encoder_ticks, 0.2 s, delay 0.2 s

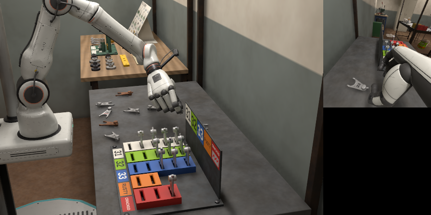R joints -9 16 116 137 -73 0, 625 -119 73, 45 -23 -86, -23 -96 14, 29, tips 23 31 156, 23 102 157, 9 62 105, -14 57 94, -30 56 84. Torso joints 391. Base. Camera 290 -1461 665, 17 91 -38, 98 -20 -2
1948,2226,3363,3603,1221,2048,29,23,31,156,23,102,157,9,62,105,-14,57,94,-30,56,84,391,0,0,2048

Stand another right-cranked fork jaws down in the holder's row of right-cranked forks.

1978,2323,3252,3696,1267,1978,30,23,31,155,23,101,156,9,62,105,-14,58,94,-30,56,84,391,0,0,2048
